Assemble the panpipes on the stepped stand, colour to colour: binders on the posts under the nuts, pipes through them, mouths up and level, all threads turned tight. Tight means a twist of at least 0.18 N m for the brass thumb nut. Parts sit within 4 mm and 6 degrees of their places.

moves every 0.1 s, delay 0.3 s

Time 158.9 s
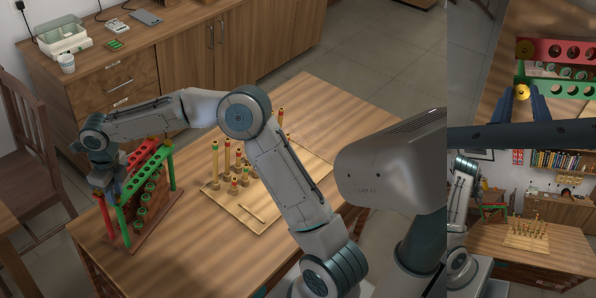C543 R429720437500600500533500594024e511635420

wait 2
R500501500
R500505501
R500508501
hold
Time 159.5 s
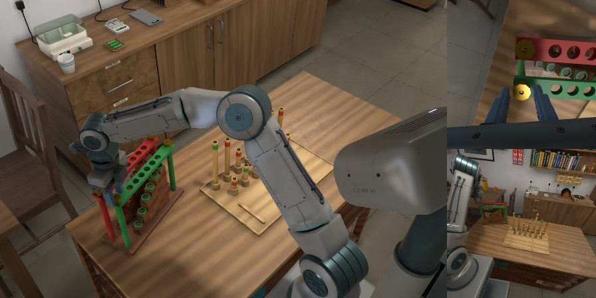C543 R429720437500600500533500594034e511635420

hold
hold
hold
R500500500500500501466
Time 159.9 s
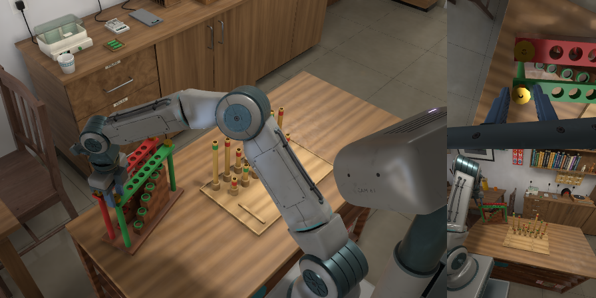C543 R429722437500600500533500594034e511635421

hold
R501500501500500500500
hold
R501500501500501500500
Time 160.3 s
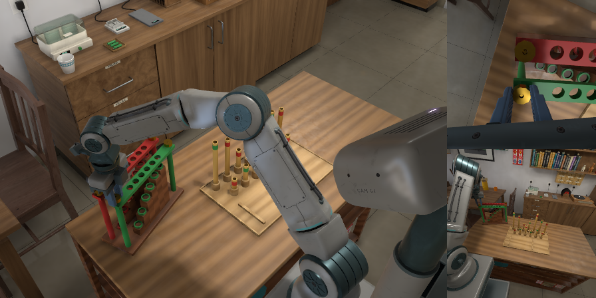C543 R429722437499600500533500595024e511635421

R501500501500517500500
R501500501500541500500
R501500500500556500500
R501501500500560500500
R501501500500560499500
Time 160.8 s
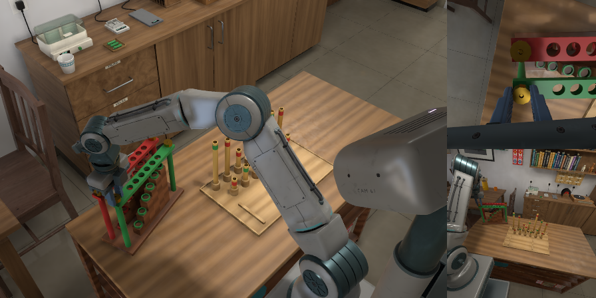C543 R429722437499600500557501582024e510634419

R501501500500560499500
R501501500500560500500
R501501500500560500500
R501501500500560499500
